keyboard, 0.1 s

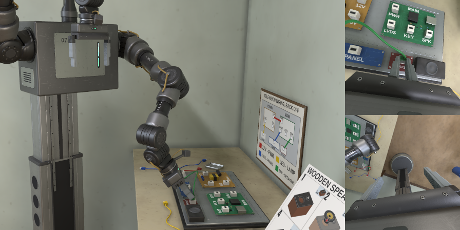R -263 95 1230, 0 100 0, -73 0 -68, 110. L 78 580 1306, 60 79 7, 11 0 -99, 15. Base. Camera 640, 0 21 98, 100 -2 0

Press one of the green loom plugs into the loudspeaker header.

L> z11
